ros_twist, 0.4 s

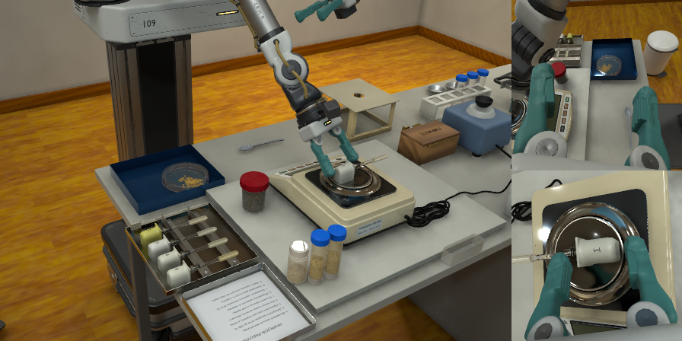R 638 65 130, 62 21 -75, 16 -98 -14, 49. L 397 155 335, 5 -92 -38, -95 7 -30, 72. Camera 1298 -547 657, -71 46 -53, 52 85 3

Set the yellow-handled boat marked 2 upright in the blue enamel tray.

right_twist: {linear: {x: -0.011, y: -0.006, z: 0.055}, angular: {x: 0.00, y: 0.00, z: 0.00}}
right_gripper: {position: 0.049}
left_twist: {linear: {x: -0.001, y: 0.001, z: 0.000}, angular: {x: 0.00, y: 0.00, z: 0.00}}
left_gripper: {position: 0.072}
